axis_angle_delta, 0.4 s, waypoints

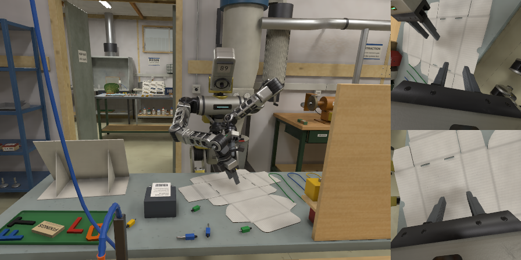R 541 -52 54, -11 41 -91, 97 25 0, 50. L 367 -17 108, 56 -14 -82, -82 -22 -53, 35. Base. Camera 1518 -404 550, -96 16 -25, 16 99 2

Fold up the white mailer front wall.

right position: -0.2 0.1 -3.9
left position: 0.0 0.0 0.0
base: 0.0 0.0 0.0
